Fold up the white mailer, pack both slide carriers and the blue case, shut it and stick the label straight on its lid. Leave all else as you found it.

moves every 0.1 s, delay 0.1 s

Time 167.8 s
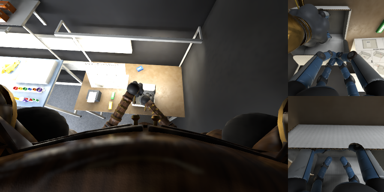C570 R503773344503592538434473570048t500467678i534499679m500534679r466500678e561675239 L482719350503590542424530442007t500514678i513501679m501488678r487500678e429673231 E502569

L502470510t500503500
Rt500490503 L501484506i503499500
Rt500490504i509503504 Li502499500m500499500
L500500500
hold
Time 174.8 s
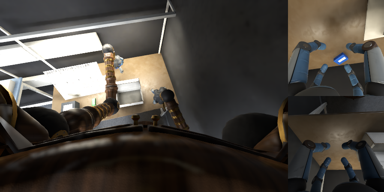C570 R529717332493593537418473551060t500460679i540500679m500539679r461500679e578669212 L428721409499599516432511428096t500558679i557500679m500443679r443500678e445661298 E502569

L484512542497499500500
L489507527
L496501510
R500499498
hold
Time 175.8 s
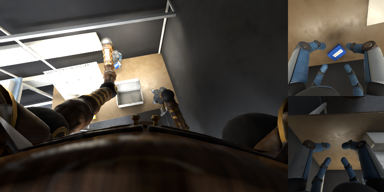C570 R529717331493593537418473551060t500460679i540500679m500539679r461500679e578669212 L423726424499599512432508427096t500558679i557500679m500443679r443500678e442652312 E502569

hold
hold
L499515510
L497530519500501500500
L497531516
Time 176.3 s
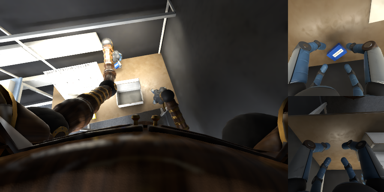C570 R529717332493592537418473551060t500460679i540500679m500539679r461500679e578669212 L422732429499599512432508427096t500558679i557500679m500443679r443500678e440647319 E502569

L498524507
L499513500
hold
hold
Lt500498500i498500500m500503500r502500500
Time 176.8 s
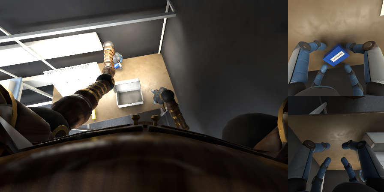C570 R529717331493593537418473551060t500460679i540500679m500539679r461500679e578669212 L421739430499599512432508427096t500558679i557500678m500443679r443500678e439644321 E502569

Lt500492500i493500500m500508500r508500500
Lt500489500i489500500m500512500r511500500
Lt500489500i489500500m500512500r511500500
L500499499t500489500i489500500m500512500r511500500
Lt500495500i489500500m500504500r511500500
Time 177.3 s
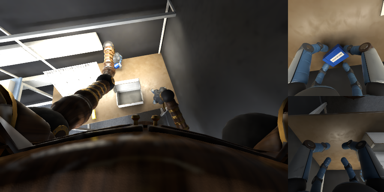C570 R529717331493593537418473551060t500460679i540500679m500539679r461500679e578669212 L421739430499599512432508427073t500546679i545500678m500454680r455500679e439644321 E502569

Lt500502499i489500500m500499499r511500500
Lt500502499i489500500r511500500
Lt500498499m500503499
Lt500493499i498500498m500509498r502500498
Lt500489497i493500495m500515496r507500495
Lt500488496i488500493m500518494r511500493
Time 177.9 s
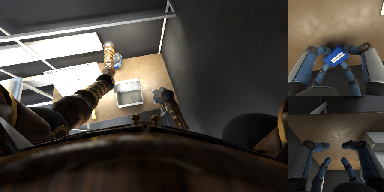C570 R529717331493593537418473551060t500460679i540500679m500539679r461500679e578669212 L422739430499599512432508427072t500546679i535500678m500454679r466500679e439644321 E502569

L500496498i489500495r511500495
L502482492r510500496
L504468484
L508468473501500500500
L512476464502501500500
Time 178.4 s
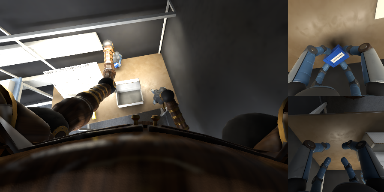C570 R529717331493593537418473551060t500460679i540500679m500539679r461500679e578669212 L423730425499599513432509427071t500545679i534500677m500455679r467500677e442652311 E502569

L515482458503501500500e511528456
L515483457503500501500
L515481458504500501500
L514477460505501501500
L512470463506501501500
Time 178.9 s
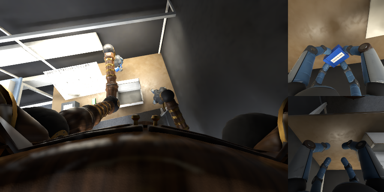C570 R529718332493593537418473551060t500460679i540500679m500539679r461500679e578669212 L431720404498598521431513429071t500545679i534500677m500455679r467500677e445667285 E502569

L510465466507500501500
L509462469509500501500
L507462472509500501500
L505472481506500501500
L502488492
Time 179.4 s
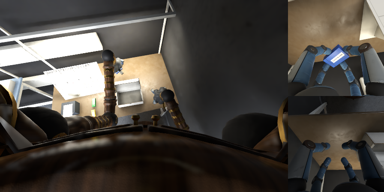C570 R529718332493593537418473551060t500460679i540500679m500539679r461500679e578669213 L436700389495593536430522432071t500545679i534500677m500455679r467500677e442673266 E502569

L500498498500500500500t500488496i491500496r509500496
hold
hold
hold
hold
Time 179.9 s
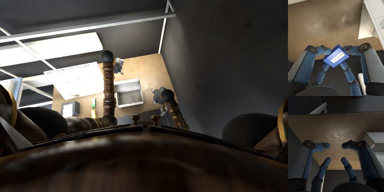C570 R529718332493593537418473551060t500460679i540500679m500539679r461500679e578669212 L436699388495593537430523432071t500545679i534500677m500455679r467500677e442673265 E502569

L500498497
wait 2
Li491500497r508500497
hold
R500499499
R500496499 L500496499
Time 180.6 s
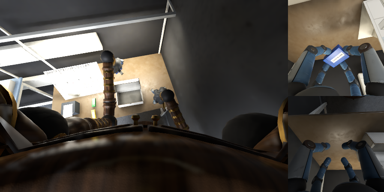C570 R529718332493593537418473551060t500460679i540500679m500539679r461500679e578669213 L436699387495593536430523432071t500545679i534500678m500455679r467500677e442673265 E502569

R500490499e500492501 L500490499e500491501
R500484499e500483501 L500483499e500483500
R500479499e499479501 L500478499e500478500
R500475498e499480501 L500475499e501479502
R500473499e499480502 L499473499e501479503
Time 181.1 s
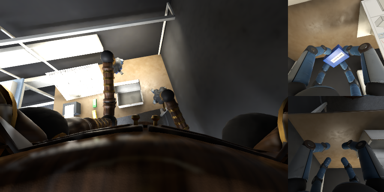C570 R529717332493593537418473551060t500460679i540500679m500539679r461500679e578668213 L436698387495593537430523432071t500545679i534500678m500455679r467500677e442672265 E502569

R500477499e499480502 L500476499e501479502
R500479499e499480501 L500478499e501479501
R500479499e499480501 L500479499e500479501
R500479499e499480501 L500479499e500479500
R500479499e500480501 L500479499t500487496i492500497m500518494e500479500
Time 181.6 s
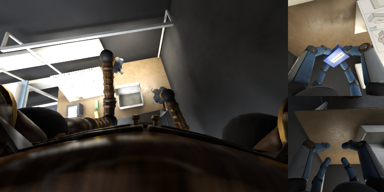C570 R529716332493593537418473551060t500460679i540500679m500539679r461500679e578668213 L436697387495593537430523432071t500545679i534500678m500455679r467500677e442672266 E502569

R500479499e500480501 L500479499e500479500
R500480499e499480501 L500479499e500479500
R500480499e499480501 L500479499r507500498e501479500
R500479499e500480501 L500478499e501479501
R500479499e500480501 L500478499e500479500
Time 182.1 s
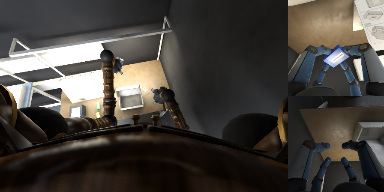C570 R529716332493593537418473551060t500460679i540500679m500539679r461500679e578668213 L436697387495593537430523432071t500545679i534500678m500455679r467500678e442672266 E502569

R500480499e499480501 L500480499e500479500
R500483499e500480500 L500483498e500480498
R500489499e500483500 L500488498e500484498
R500495498
hold
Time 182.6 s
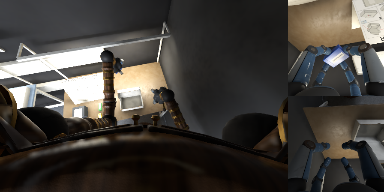C570 R529718332493593537418473551060t500460679i540500679m500539679r461500679e578669212 L436699387495593537430523432071t500545679i534500678m500455679r467500678e442673265 E502569

hold
hold
hold
L507500478501500500500
L514501457
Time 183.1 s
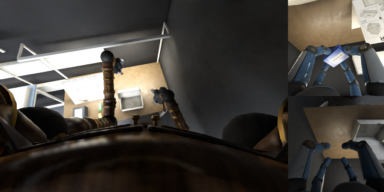C570 R529718331493593537418473551060t500460679i540500679m500539679r461500679e578669212 L437699384495593537430523432071t500545679i534500678m500455679r467500678e441673261 E502569

L517501447502500500500
L517501447
L517502448501501500500
L517503450
L518506451501500499500
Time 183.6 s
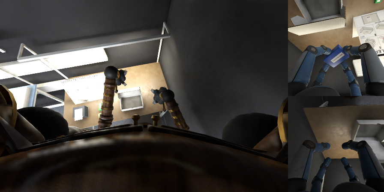C570 R529717332493592537418473551060t500460679i540500679m500539679r461500679e578669213 L447700357494592540430524433071t500545679i534500678m500455679r467500678e432674234 E502569

L518509451501499499500
L518513452500498498500
L520518454500497496500
L521524458500496494500
L521528461500495494500t500487495i493500497m501519493r507499497
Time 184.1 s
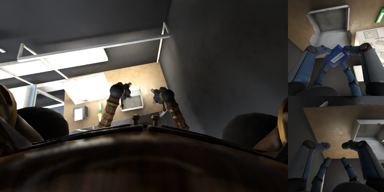C570 R529717332493593537418473551060t500460679i540500679m500539679r461500679e578669213 L458709333497591541435529430071t500545679i534500678m500455679r467500678e422668210 E502569

L520532465499495494500
L520536470499496494500
L518542480497497494500
L516546491496498495500
L513548503495499497500
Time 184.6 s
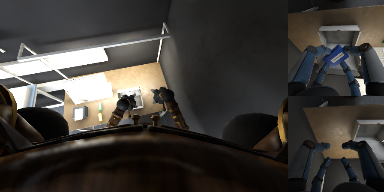C570 R529717332493592537418473551060t500460679i540500679m500539679r461500679e578669214 L469731320503593537443532424071t500545679i534500678m501455679r467500678e420664201 E502569

L510548510494500498500
L509548513493500499500
L508545512494500499500
L505527507
L501507501499500499500
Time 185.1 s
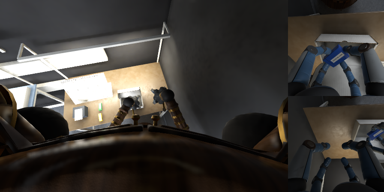C570 R529718332493593537418473551060t500460679i540500679m500539679r461500679e578669213 L473755325505596528444526421071t500545679i534500678m501455679r467500678e426669212 E502569

hold
R499499498 L499499498
L499502501
L497511514496501499500
L496522525493500499500
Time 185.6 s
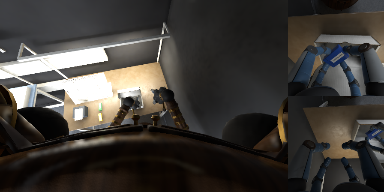C570 R529717332493592537418473551060t500460679i540500679m500539679r461500679e578669214 L473757328506596526444525421071t500545679i535500678m501455679r467500678e427670216 E502569

L497528526493500499500
L498531519494500499500
L499531511495500499500
R500499498 L500529506496500499500i492499497m499519493r507501497
L501521502
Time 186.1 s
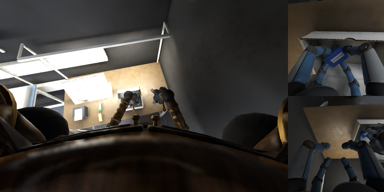C570 R529717332493593537418473551060t500460679i540500679m500539679r461500679e578669213 L472774336508599515445516418071t500545679i534500678m501455679r467500678e433674232 E502569

L501512500t500490497i494500498m499515495r505501498
L501505499t500497499i498500500m500505499r502500500
Lt500501500i501500500m501500500r500499500
Lt500501500i501500500m501499500r499499500
Lt500502500i502500500m500498500r498500500
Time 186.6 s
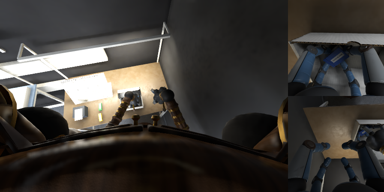C570 R529717332493593537418473551060t500460679i540500679m500539679r461500679e578669213 L472777337508599514445516418074t500547679i536500678m501453679r466500678e434674234 E502569

Lt500502500i502500500m500498500r497500500
Lt500506500i507500500m500495500r492500500
Lt500506500i514500500m500494500r485500500
Lt500505500m500497500
Lt500503500m499500500r491500501
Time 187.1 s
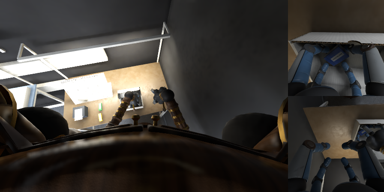C570 R529717332493593537418473551060t500460679i540500679m500539679r461500679e578669213 L472777337508599514445516418086t500553679i548500678m501447679r453500678e434674233 E502569

L499497499r496500501
L498482496502500500500t500502500i502500500
L498466492504500501500t500501500r499500500
L500458483506500501500t500499500
L499458474507500502500t500497500
